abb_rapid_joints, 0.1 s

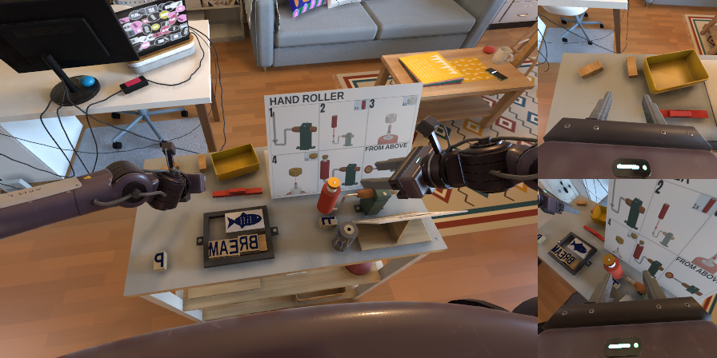R joints 107 106 -119 130 -43 1 -109, 422 -290 215, 51 44 -74, 64 -77 -1, 54. L joints 69 46 -102 101 -27 -44 -65, 567 149 73, 64 -6 -76, -9 -100 0, 54. Torso joints 843. Base. Head -8 56. Camera 125 -11 692, 55 -8 -83, -14 -99 0
T_ROB_R: MoveAbsJ [106.8,105.9,-119.2,130.2,-42.6,1.4,-108.8], vmax, fine, tool0;
T_ROB_R: g_MoveTo 54.2;
T_ROB_L: MoveAbsJ [68.5,46.4,-101.9,101.2,-26.8,-44.3,-64.8], vmax, fine, tool0;
T_ROB_L: g_MoveTo 53.6;
Set_torso [842.9];
Set_base [0.0,0.0,0.0];
Set_head [-8.0,55.9];

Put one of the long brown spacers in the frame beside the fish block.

T_ROB_L: MoveAbsJ [67.0,44.0,-97.6,96.9,-33.3,-47.9,-56.4], vmax, fine, tool0;
Set_base [-0.1,-0.2,0.0];
